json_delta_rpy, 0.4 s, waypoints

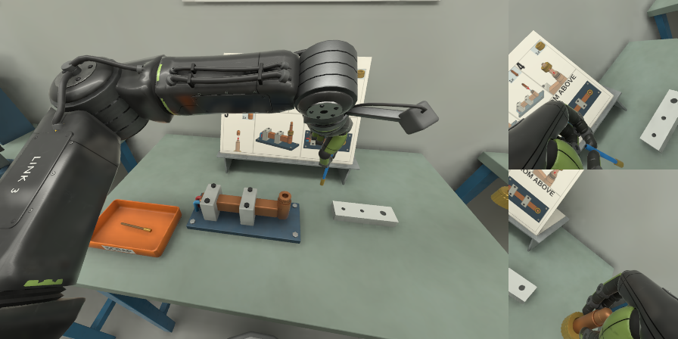R 396 -417 1085, 0 0 -100, 100 2 0, 12, tips 15 32 124, 24 60 125, 6 58 125, -10 43 56, -22 41 51. L 444 -98 1053, 7 -3 -100, -91 41 -7, 0, tips 17 -37 106, 19 -53 108, 6 -45 63, -10 -42 56, -22 -42 51. Base. Head 9 41. Camera 105 10 1309, 74 11 -66, 15 -99 0

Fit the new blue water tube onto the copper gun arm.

{"right": {"position": {"x": -0.3, "y": -0.1, "z": 0.9}, "grip": 0.00, "thumb": {"thumb_x": 1.5, "thumb_y": 13.0, "thumb_z": -4.0}, "index": {"index_x": -1.9, "index_y": -10.3, "index_z": -3.5}, "middle": {"middle_x": 0.9, "middle_y": -3.6, "middle_z": -1.2}, "ring": {"ring_x": -0.5, "ring_y": -0.5, "ring_z": 0.3}, "little": {"little_x": 0.6, "little_y": -0.4, "little_z": 0.5}}, "left": {"position": {"x": -25.0, "y": 80.2, "z": -7.9}, "rotation": {"roll": 0.3, "pitch": 0.2, "yaw": 9.9}, "thumb": {"thumb_x": 0.9, "thumb_y": -5.7, "thumb_z": -3.2}, "index": {"index_x": 0.9, "index_y": 5.7, "index_z": -3.2}, "middle": {"middle_x": 0.0, "middle_y": -0.1, "middle_z": 0.0}, "ring": {"ring_x": -0.1, "ring_y": -0.2, "ring_z": -0.3}, "little": {"little_x": 0.7, "little_y": 0.8, "little_z": 0.7}}, "base": {"forward": -0.1, "left": 0.1, "turn_left": 0.0}, "head": {"pan": -0.1, "tilt": -0.1}}
